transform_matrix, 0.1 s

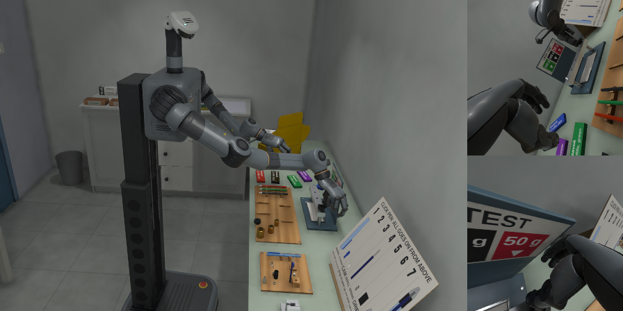R 723 -90 98, 0 0 -100, 78 -63 0, 58, tips 22 7 124, 27 82 125, 6 82 124, -13 40 67. L 503 263 149, 51 14 -85, -78 49 -39, 45, tips 17 -16 123, 26 -78 124, 6 -78 124, -13 -40 67. Base. Camera 485 -1421 897, -12 90 -41, 99 15 4
right matrix: 0.628 0.778 0.003 0.723 0.778 -0.628 -0.001 -0.090 0.001 0.003 -1.000 0.098; gripper: 0.058; thumb: 0.022 0.007 0.124; index: 0.027 0.082 0.125; middle: 0.006 0.082 0.124; ring: -0.013 0.040 0.067
left matrix: -0.358 -0.783 0.509 0.503 -0.861 0.488 0.145 0.263 -0.361 -0.386 -0.849 0.149; gripper: 0.045; thumb: 0.017 -0.016 0.123; index: 0.026 -0.078 0.124; middle: 0.006 -0.078 0.124; ring: -0.013 -0.040 0.067
base: 0.000 0.000 0.000

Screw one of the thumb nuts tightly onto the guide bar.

right matrix: 0.629 0.778 0.004 0.708 0.778 -0.629 -0.003 -0.110 0.000 0.005 -1.000 0.096; gripper: 0.052; thumb: 0.019 0.013 0.124; index: 0.026 0.082 0.125; ring: -0.013 0.040 0.066
left matrix: -0.358 -0.783 0.509 0.502 -0.860 0.488 0.147 0.260 -0.363 -0.386 -0.848 0.150; gripper: 0.046; thumb: 0.017 -0.015 0.123; ring: -0.013 -0.040 0.066
base: 0.000 0.000 0.001
